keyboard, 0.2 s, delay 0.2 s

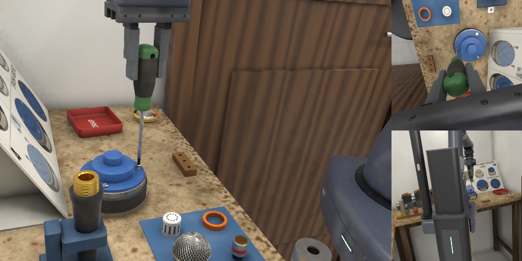R -57 169 557, 0 100 0, -82 0 -57, 33. Camera 392, 5 42 90, 99 -11 0

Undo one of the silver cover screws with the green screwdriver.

> d1 r7 s2 e12 x9
